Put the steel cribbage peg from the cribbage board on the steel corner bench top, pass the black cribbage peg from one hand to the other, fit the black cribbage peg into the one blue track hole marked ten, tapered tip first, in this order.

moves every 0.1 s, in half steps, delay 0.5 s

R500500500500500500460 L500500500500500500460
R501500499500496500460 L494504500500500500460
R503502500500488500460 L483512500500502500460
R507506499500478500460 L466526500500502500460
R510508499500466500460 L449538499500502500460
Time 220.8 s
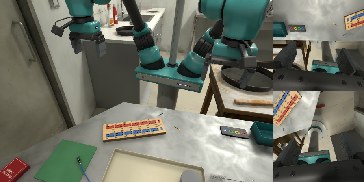C535 R456553387500600500409500541094 L564561347500600501408499540094

R514510497500454500460 L431550498500504500460
R517512497500446500467 L418558499500506500460
R517514497500442500500 L412564499500506500500
R517514497500442500500 L414564497500506500500
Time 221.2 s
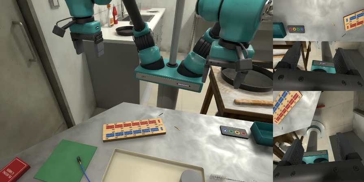C535 R457553387500600500406500535071 L561563347500600501409499541072

R517514497500442500500 L411564497500506500500
R517514497500440500500 L411566497499506501500
R517514497500440500500 L411566497499506501500
R518514496500440500500 L412564499500506500500
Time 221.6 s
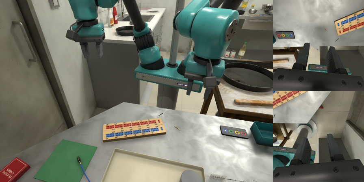C535 R460556386500600500400500500035 L546574347500600501410500544036

R518514496500440500500 L418566499
R517512497500440500500 L426566499499504501500
R514512497500446500500 L442562498
R514510497500452500500 L455554499500502500500
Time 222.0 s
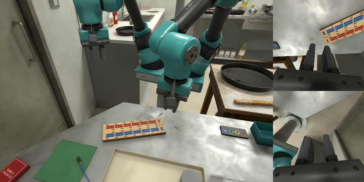C535 R464559385500600500410500456024 L526588346500600501412500548018

R511508497500462500500 L472542500
R507506499500476500500 L483528500
R504504499500488500500 L493516498
L497506500
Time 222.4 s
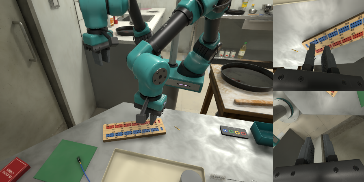C535 R468562385500600500438500421024 L509603346500600500414500551018

R500500500500498500500
hold
hold
L501506501
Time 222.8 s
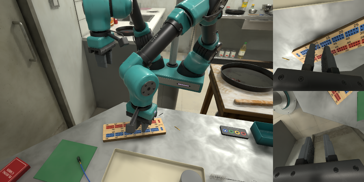C535 R470563384500600500459500409024 L504611346501600501414500551018

L501514501
L501522501
L503526500
L503524500
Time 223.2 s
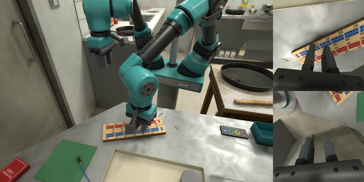C535 R470563384500600500461500408024 L504611346500600501414500551018

L500516500
L500508500
hold
hold
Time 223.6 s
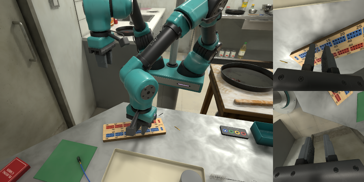C535 R470563384500600500460500408024 L504615347500600501414500551018

L500500500500500500482
hold
hold
hold
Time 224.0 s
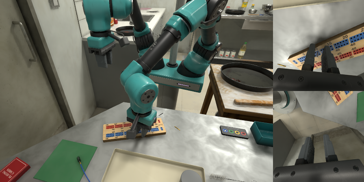C535 R470563384500600500460500408024 L504618347500600501414500551018

hold
hold
L500496500
L500490500
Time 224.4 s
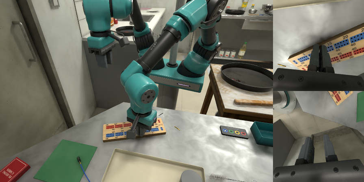C535 R470563384500600500460500408024 L504618347500600501414500551002

L500482500
L500476500500502500500
L501472499500506503500
L503474497499512504500
L506482494497520508500
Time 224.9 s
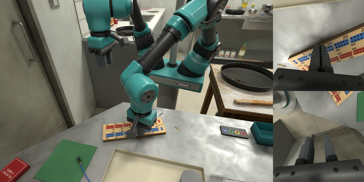C535 R470563384500600500460500408024 L504618347500600501414500551002

L507490493497528511500
L507496493496532513500
R501500501 L507498493494534511500
R508506500500496500500 L509498492496534513500
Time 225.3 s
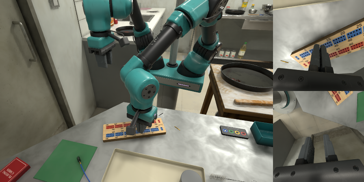C535 R470563384500600500460500408024 L504613347500600501415499553002

R517516497500490500500 L507498493496534513500
R533528493500482500500 L507500493496534513500
R545538492500474500500 L507498493496534513500
R557550489500468500500 L509498492496534513500
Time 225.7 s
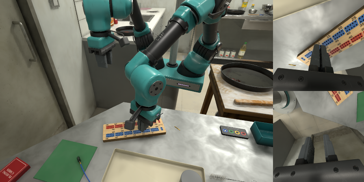C535 R470563384500600500460500408024 L506610345492600499427495568002

R562556489500464500500 L507498493496534513500
R568558490500462500500 L510498493496534513500
R567558488500462500500 L510498493496534513500
R569560488500462500500 L509498494496536513500
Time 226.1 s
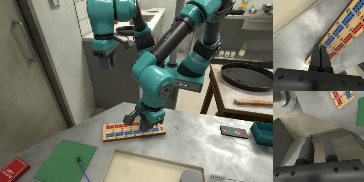C535 R474567384500600500467500405024 L507610344482598499448492585002

R567560488499462499500 L509498494496536513500
R567558488499462499500 L509498494496534513500
R567558488500462500500 L509498494496534513500
R568558490500462500500 L509498494497534511500
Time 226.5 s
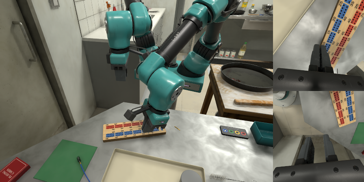C535 R487578381499600500493500400024 L509609342473596501472491596002

R565560490500464500500 L510500493497534511500
R560562489500468500500 L510504493496532513500
R554562489499472499500 L510508493496530510500
R543558492499482499500 L514518489497522508500
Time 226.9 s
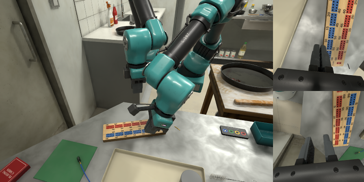C535 R502591378500600500522500402024 L511609341464593506499493600002

R530550496500490500500 L517528489499512504500
R518538499 L514528489
R510524499 L509522492500502500500
R503512500 L506512494
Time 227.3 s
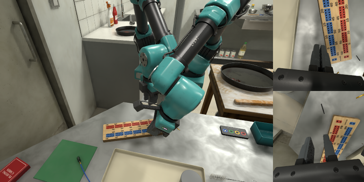C535 R516604376499600500547500412024 L513609339458590513524497597002

R500504500
hold
hold
R501502501500500500485 L499506501
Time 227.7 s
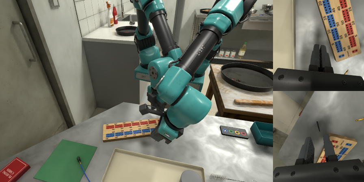C535 R523615374499600500556500417024 L516614337456588517535499594002

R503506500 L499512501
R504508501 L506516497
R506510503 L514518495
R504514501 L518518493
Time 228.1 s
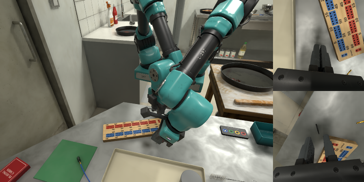C535 R523617374500600500556500417024 L516615336456588517535499594002

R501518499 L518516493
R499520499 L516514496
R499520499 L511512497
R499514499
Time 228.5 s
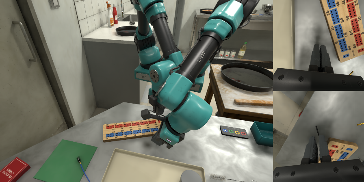C535 R524618374500600500556500417009 L517618336456588517535499594002

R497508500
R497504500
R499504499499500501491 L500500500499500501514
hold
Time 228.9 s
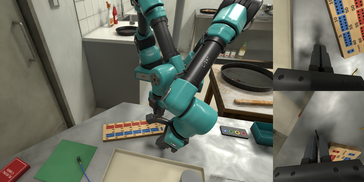C535 R524622374500600500556500417009 L521621335456588517535499594002

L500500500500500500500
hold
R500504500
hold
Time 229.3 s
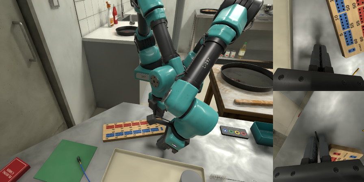C535 R524623374500600500556500417009 L521622335456588517535499594002

hold
R500498500 L500492500
R500490500500502500500 L500482500
R499476499500502497500 L500470503503496500500
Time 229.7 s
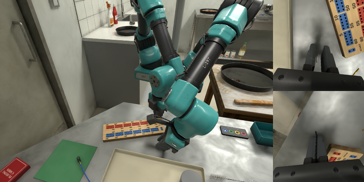C535 R524623374499600499556500417002 L521622335456588517535500593016

R496464499501504496500 L498462507507490502500
R490458496503508492500 L498460513514482503500
R485456493504512487500 L497464520521472505500
R476464490506518480500 L495470524527464505500
R470472487507522476500 L495474530531458506500
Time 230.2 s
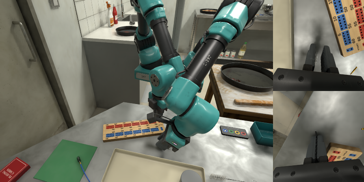C535 R524622374500600499555500416002 L521619335456588517535500594016

R468478484510524473500 L495478530534456506500
R469480485509524472500 L495478530534456506500
R468480484509524472500 L495480530535456508500
R466478483509526472500 L495478530534456509500
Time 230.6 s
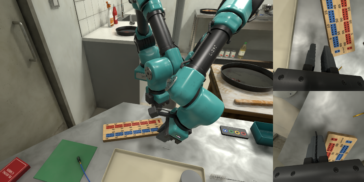C535 R521613373507600501549498413002 L521611338451585519519489598016

R468480484510526473500 L497478528532456507500
R468480484510524473500 L495478530534456506500
R471482484509522475500 L497478528534456506500
R473484487506518477500 L497480528534456506500
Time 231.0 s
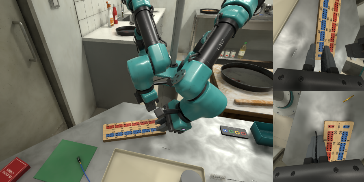C535 R514608370528596504531495405002 L520606345441577522488464593016

R483488491504514485500 L497478528534454506500
R489492494503508492500 L495480527532456507500
R494496497501504496500 L497478525532456507500
L497480525534456506500
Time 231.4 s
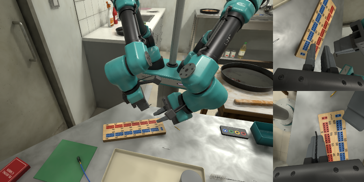C535 R507604367548588503512497401002 L519601351430569518462442572016

L493484524531460506500
L487492521525466506500
L483500517518474504500
L481504510514484503500
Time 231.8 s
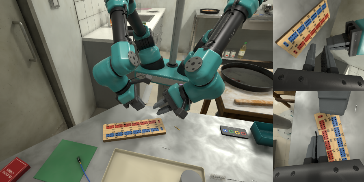C535 R504601365556583501503499400002 L518597357422562509445426538016

L482508504507492502500
L484510501
L492506500500500500500
hold
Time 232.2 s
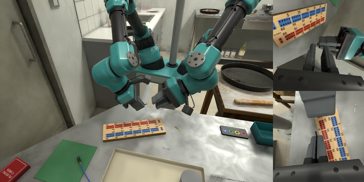C535 R504601365557582501503499400002 L516594362419558499442419505016

hold
hold
L496504499
L489510497
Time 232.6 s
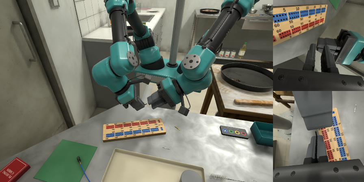C535 R504601365557582501503499400002 L512596363418558497443418498016

L485512496
L483512497500500503500
L486510497
L490508498500500500500
hold
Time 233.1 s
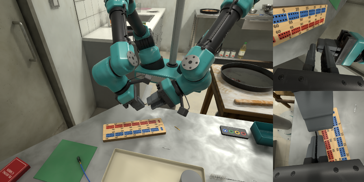C535 R504601365557582501503499400002 L512596363418557497443418498016

hold
L500500500500500500484
hold
hold
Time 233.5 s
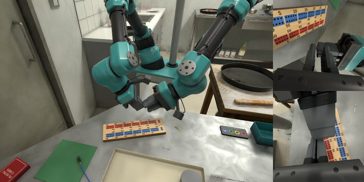C535 R504601365557582501503499400002 L508599362418557497443418498016

hold
hold
hold
R500500500500500500517
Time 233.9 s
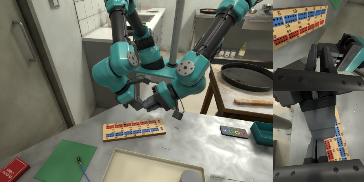C535 R504601365557582501503499400002 L508599362418557498443418498007

hold
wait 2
R494502500500500500540
R489508500500500500540
R475512494500500500533 L503498500
